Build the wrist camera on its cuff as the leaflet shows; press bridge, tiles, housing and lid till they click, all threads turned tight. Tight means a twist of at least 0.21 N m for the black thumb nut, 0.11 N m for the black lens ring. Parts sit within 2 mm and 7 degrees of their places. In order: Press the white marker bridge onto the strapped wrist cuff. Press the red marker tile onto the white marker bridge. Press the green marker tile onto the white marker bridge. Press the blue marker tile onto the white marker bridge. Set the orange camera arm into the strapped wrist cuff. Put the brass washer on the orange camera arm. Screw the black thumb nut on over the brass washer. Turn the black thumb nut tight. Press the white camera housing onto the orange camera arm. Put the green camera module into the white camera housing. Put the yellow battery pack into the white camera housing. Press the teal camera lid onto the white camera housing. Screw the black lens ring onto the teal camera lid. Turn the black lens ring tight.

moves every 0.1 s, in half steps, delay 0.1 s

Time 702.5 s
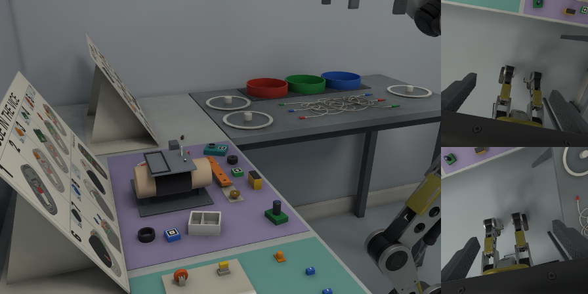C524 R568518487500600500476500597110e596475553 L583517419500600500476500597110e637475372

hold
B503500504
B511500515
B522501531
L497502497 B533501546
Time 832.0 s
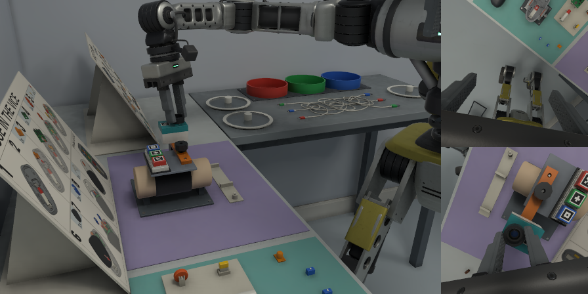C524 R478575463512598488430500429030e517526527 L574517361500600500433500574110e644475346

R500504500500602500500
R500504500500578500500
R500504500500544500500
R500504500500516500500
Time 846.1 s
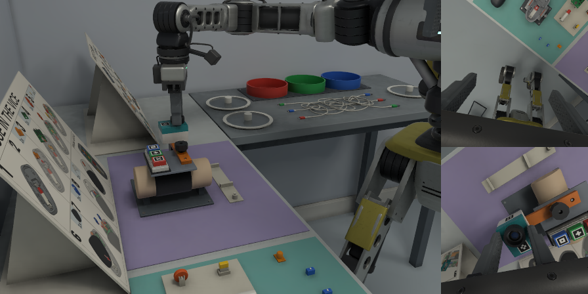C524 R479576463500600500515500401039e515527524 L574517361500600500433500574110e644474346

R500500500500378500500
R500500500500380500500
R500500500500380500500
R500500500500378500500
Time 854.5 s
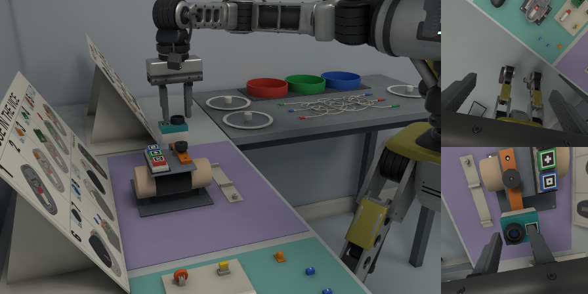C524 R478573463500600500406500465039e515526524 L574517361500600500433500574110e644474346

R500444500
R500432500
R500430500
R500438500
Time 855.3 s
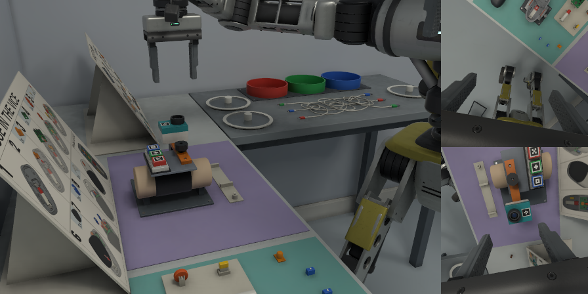C524 R478552463500600500406500465070e513523520 L574517361500600500433500574110e644474346

hold
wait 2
R500504500
hold
hold
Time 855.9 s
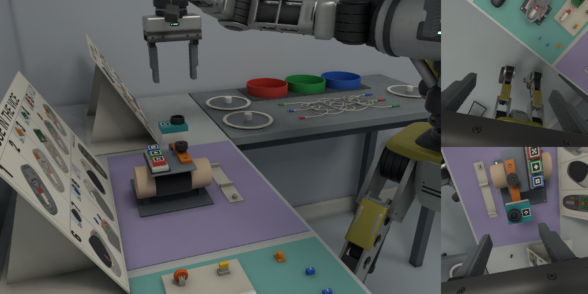C524 R478553463500600500406500465070e513523520 L574517361500600500433500574110e644474346

hold
hold
hold
hold
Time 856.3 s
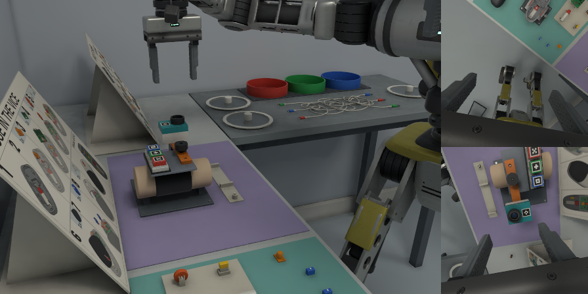C524 R478553463500600500406500465070e513523520 L574517361500600500433500574110e644474346

hold
hold
hold
hold
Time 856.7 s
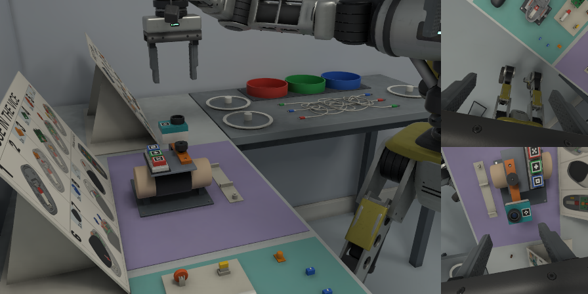C524 R478553463500600500406500465070e513523520 L574517361500600500433500574110e644474346

done
